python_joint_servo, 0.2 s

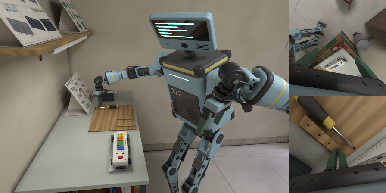R joints 55 71 -43 44 -96 75 -157, 369 -747 45, 1 0 -100, 83 56 1, 8. L joints 10 94 34 119 116 -99 -44, 341 401 363, 5 -25 -97, 98 18 0, 110. Torso joints 462. Base. Camera 881 819 715, -49 -79 -35, -85 52 2
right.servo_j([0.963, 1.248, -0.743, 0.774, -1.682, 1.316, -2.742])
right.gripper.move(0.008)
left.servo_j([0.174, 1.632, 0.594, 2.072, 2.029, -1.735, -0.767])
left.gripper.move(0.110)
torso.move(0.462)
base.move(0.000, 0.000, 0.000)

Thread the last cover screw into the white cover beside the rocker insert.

right.servo_j([0.967, 1.268, -0.740, 0.801, -1.678, 1.334, -2.728])
right.gripper.move(0.000)
